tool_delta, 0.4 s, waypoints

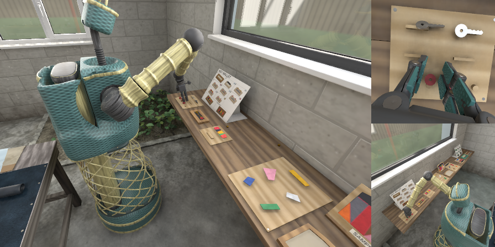R 2 700 1396, 23 97 8, 16 4 -99, 34. Base. Camera 733, 1 57 82, 100 -1 0

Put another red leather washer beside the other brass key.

R500500500500500500484 B500500500
